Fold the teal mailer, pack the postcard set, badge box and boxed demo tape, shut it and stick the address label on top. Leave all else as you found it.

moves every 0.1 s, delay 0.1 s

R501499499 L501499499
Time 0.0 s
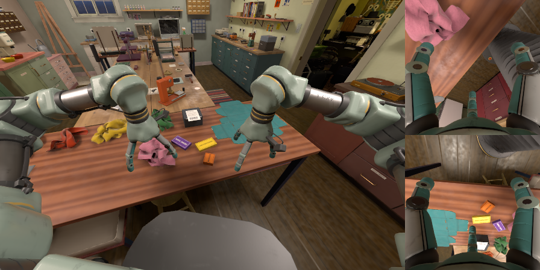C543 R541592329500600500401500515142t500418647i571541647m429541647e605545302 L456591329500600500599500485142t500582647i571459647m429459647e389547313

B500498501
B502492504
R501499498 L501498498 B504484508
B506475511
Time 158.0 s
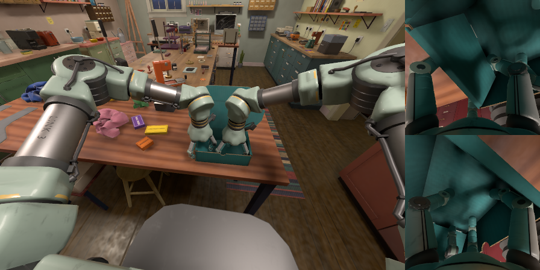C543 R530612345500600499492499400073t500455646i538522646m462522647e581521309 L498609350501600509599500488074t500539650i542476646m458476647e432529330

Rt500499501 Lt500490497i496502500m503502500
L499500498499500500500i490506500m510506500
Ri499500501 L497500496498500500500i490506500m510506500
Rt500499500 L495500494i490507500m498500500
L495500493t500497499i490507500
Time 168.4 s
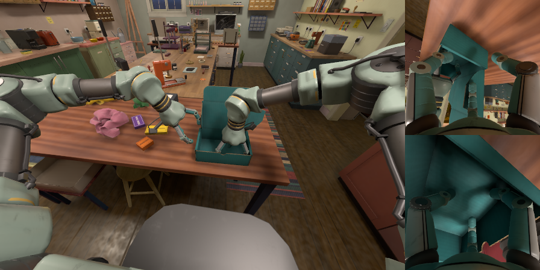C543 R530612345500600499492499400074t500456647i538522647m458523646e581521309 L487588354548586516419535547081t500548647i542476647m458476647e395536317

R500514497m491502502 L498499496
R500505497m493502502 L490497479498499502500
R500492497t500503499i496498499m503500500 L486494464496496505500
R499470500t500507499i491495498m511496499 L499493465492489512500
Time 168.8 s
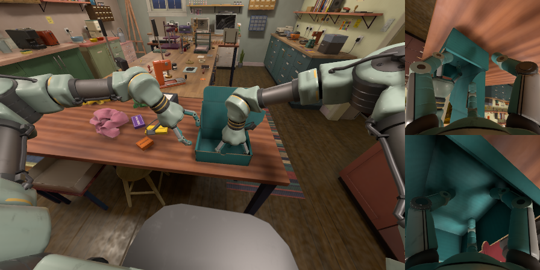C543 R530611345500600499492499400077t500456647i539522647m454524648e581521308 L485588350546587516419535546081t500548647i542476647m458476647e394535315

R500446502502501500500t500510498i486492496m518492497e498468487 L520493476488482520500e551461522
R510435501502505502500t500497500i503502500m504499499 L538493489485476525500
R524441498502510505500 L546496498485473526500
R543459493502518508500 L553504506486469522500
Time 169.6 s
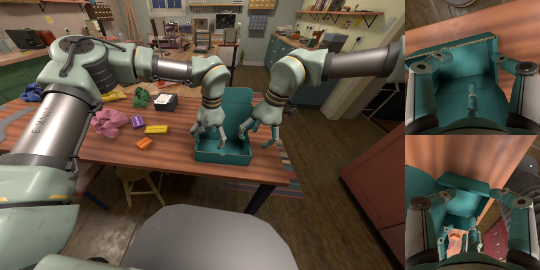C543 R551585342485599506459499409071t500457646i538522646m462522646e602508290 L509592346500600499402500479081t500548647i542476647m458476647e439520327

R560496511501533524500 L510549504501492499500
R551502525497534525500e537537477 L500543500
R539507536494535525500 L498534499
R520513544489533523500 L498525500
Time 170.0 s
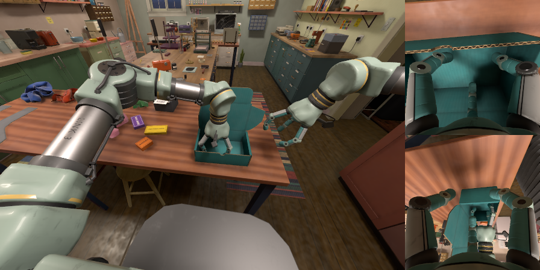C543 R572584348460590517428480434071t500457646i538522646m462522646e624519275 L514609348500600499405500468081t500548647i542476647m458476647e447532332

R501515544488529520500 L498518500
R477511530491518512500 L497515499
R464506511
R470500487500503499500
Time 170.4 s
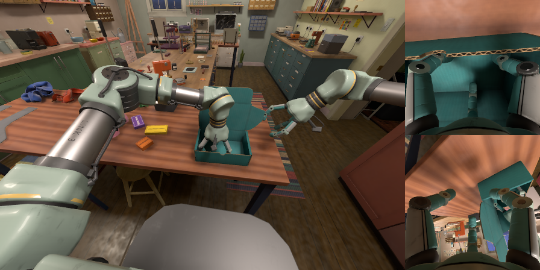C543 R569589362447582520418456464072t500457646i538522646m462522646e622529284 L514612349501600500405501468080t500548646i542477646m458477646e447535333

R484498469501504496500
R491497462501505495500 Lm500499502
R485498465500505495500 Lt500500501i498499502m500498502
R475498474500505495500m503501500 Li498498502
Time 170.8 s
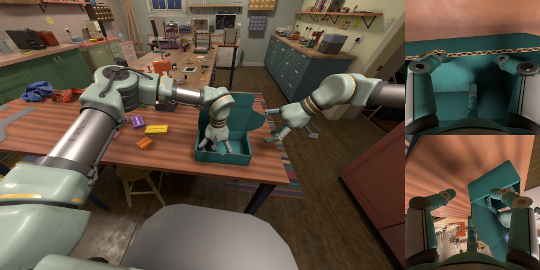C543 R564588352452584524414460467073t500457646i538522646m459520646e625525278 L515612349501600500405501468080t500548646i543477646m458477646e448535333

R467498482500506494500
R462497492502508492500e480478513
R461497500504510491500m503505500e473479520 Lm500497502
R464498509505511490500e468482526 Li498497502
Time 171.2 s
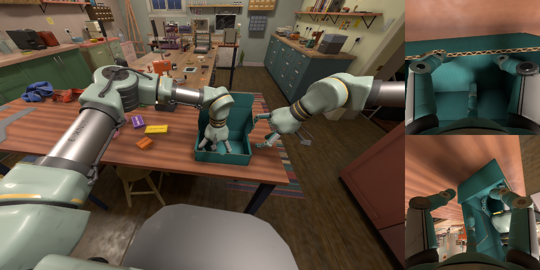C543 R554588346462588529408468476070t500457646i538522646m461517646e622518278 L514612349501600500405501468080t500548646i542477646m458477646e447535333

R468498516504511490500m502507500e463482528
R475498522502510492500m501506501e463485527 L498515499499501501500t500500501i497497502
R483499524501508493500m500505501
R491499522501505496500m498503501 L498515499i497497501m500496501
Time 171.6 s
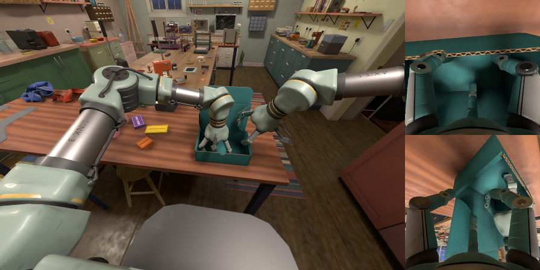C543 R544587352476590537403479488070t500457646i538522646m465523647e610511287 L515612349501600500405501468080t500548647i542476647m458477647e448535333

R497500518
R500500511m497501500
R502500501500499501500
R508500483499495504500m496500500 Li497497501
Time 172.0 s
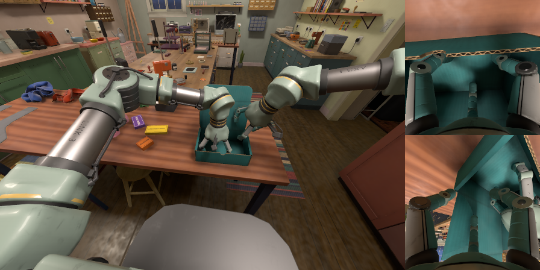C543 R543588358479590538402482490071t500457646i538522646m465526647e604510291 L515612349501600500405501468080t500547647i542476647m458477647e448535333

R518500468498491507500m496499500 Lt500501500
R534501467496486511500m497498500e555532465
R542501477494484513500m497497499e554543466
R533501489495488510500 Lm500496501
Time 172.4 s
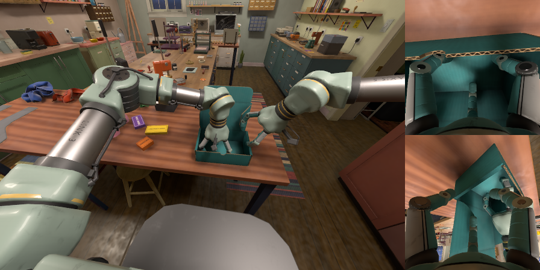C543 R551588348466588532406472479073t500457646i538522646m461524647e616515284 L515612349501600500405501468080t500547647i542476647m458476647e448535333

Rm501499500 Lt500502500
hold
hold
Lt500501501i497496501m500494502
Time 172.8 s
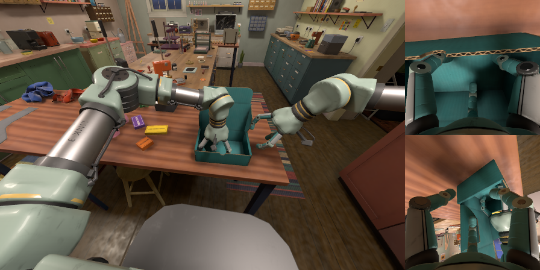C543 R556588346458587527410465473072t500457646i538522646m461522647e625524278 L515612349502600500405502468080t500548646i542476647m458477646e447536333

Rm501500500
Li496496501
R500501502
R500502502
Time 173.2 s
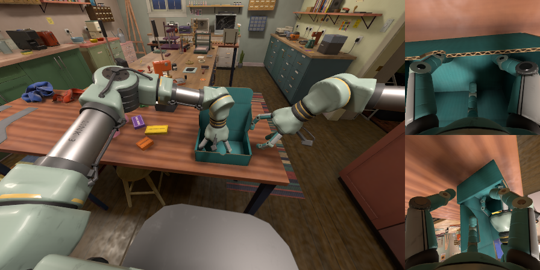C543 R556588346458587527410465473072t500457646i538522646m462522647e625524278 L515612349501600501405501468080t500548647i542476647m458477647e448535333

R500501502 Lm500494501
R500500501
Lt500502501
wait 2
R522496490501494498500 L499506500t500510500i503492501m493490501
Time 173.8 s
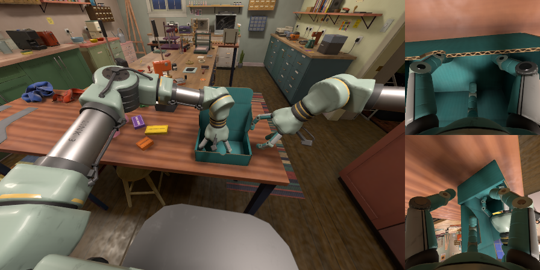C543 R557588346458587527410465473072t500457646i538522646m462522647e625524278 L515612349501600500405501468080t500548647i542476647m458476647e448535333

R542492481503486497500 L500495501t500513500i505491501m491488501
R545489477507472494500 L500473500t500513499i506490500m489488500
R531487478510459491500 L500449497t500502500i506494500m490491500
R515486481512451488500 L497434488t500497500i503502499m498502499
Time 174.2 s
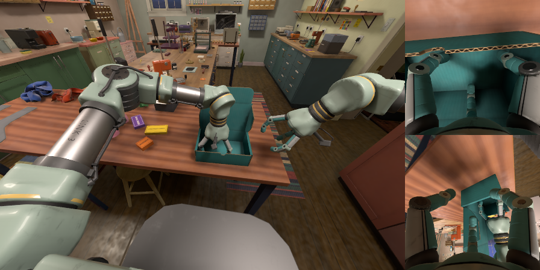C543 R568586340457587523415470457072t500457646i538522646m462522647e631526268 L515609349500600500405500468100t500559647i546468647m452467648e448533332

R507486483513449487500 L490438478i501505499m502506499
R503487486514449487500e493489505 L479458464m503507500
R504489487514449488500e493489504 L467478456i500502500m502504500e466481490
R504491488516449489500e495491502 L449494468e450491490
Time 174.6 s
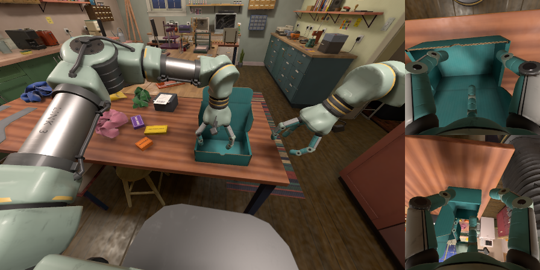C543 R572582334460591511454491411072t500457646i538522646m462522647e631524266 L512588342500600500405500468098t500556647i548471646m450470647e443519328

R503492490518449490500 L435498489499501500500
R501494491520449491500 L427500509499507500500
R500496493522450492500 L427500519499516500500
R500498495523452495500 L435499530500530500500
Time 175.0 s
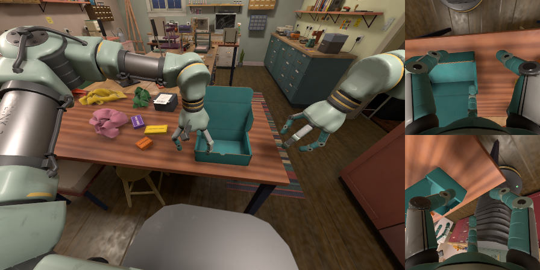C543 R574579330467594508517515403072t500457646i538522646m462522647e631521265 L490587336500600500404500471097t500556647i549472647m451472647e421517323

R501500497524454497500 L443498537500540500500
R500502499525455500500e510514489 L452498542501547501500
R499504501525456501500 L459497544501550501500
R498505502525458503500 L463497544501551500500
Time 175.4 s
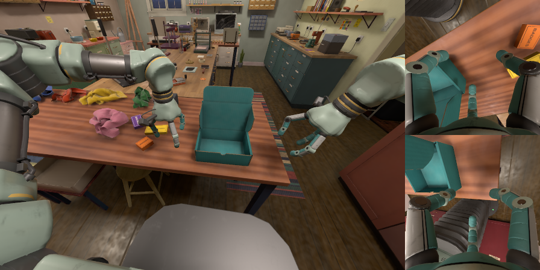C543 R575579330464592516569538438072t500457646i538522646m462522647e635525261 L469586349501600499401501515097t500556647i549472647m451472647e406518317

R497506503526459504500 L464497543500550500500
R497507504525460505500 L464498542500550500500
R497506505525460505500 L465497542501550500500
R497506505526460505500 L465502541501550500500
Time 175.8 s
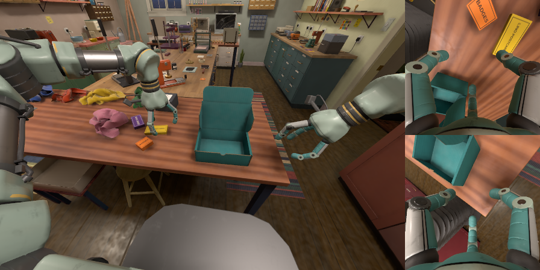C543 R573582331450584522585552495072t500457646i538522646m462522647e638533257 L455586365501600499429501571097t500556647i549472647m451472647e405519316

R497506505527458506500 L465512541501549500500
R497507505527457506500e498516512 L470527535501542500500
R497507506527456506500 L480543523501528500500
R496506505523463505500 L490545510501514500500
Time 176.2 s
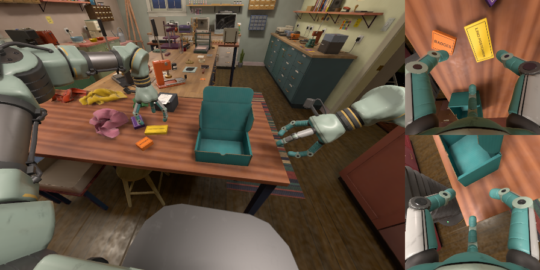C543 R572585333432572515564548560072t500457646i538522646m462522647e639542260 L442592382500600499487501599097t500556647i549472647m451472647e408526321

R497503503515478503500 L496529502
hold
hold
hold
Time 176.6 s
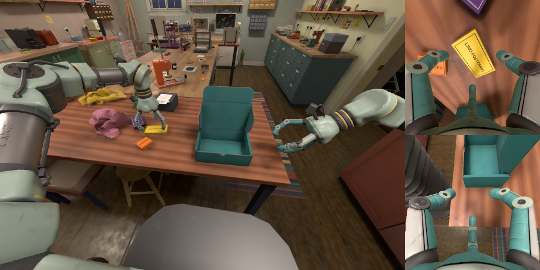C543 R571586334426567508543538582072t500457646i538522646m462522647e638544262 L440602383500600499494501600097t500556647i549472647m451472647e407531321

hold
hold
L499500499
R498498498 L499499498
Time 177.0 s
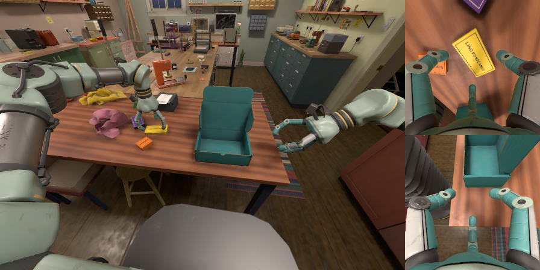C543 R571586334426567509544537582072t500457646i538522646m462522647e638544262 L441602383500600500494500600097t500556647i549472647m451472647e407531322

hold
hold
hold
hold
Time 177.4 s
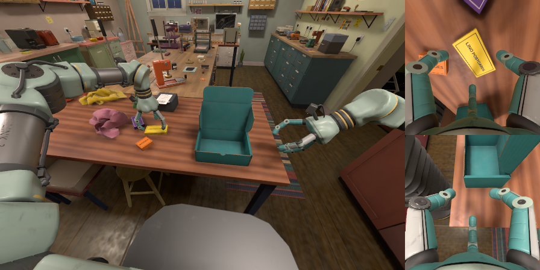C543 R571586334426567509544537582072t500457646i538522646m462522647e638544262 L440602383500600500494500600097t500556647i549472647m451472647e407531322

L500514497
L500527496
L500530495
L500521497501500500500
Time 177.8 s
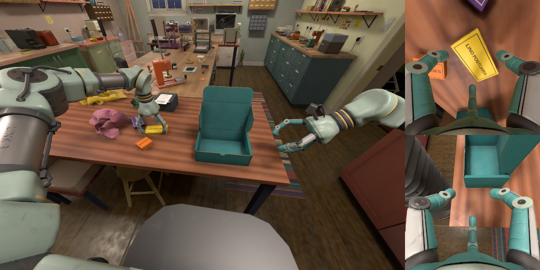C543 R571586334426567509544537582072t500457646i538522646m462522647e638544262 L441608382500600499494501600097t500556647i549472647m451472647e406533322

L500510498
hold
hold
hold
hold
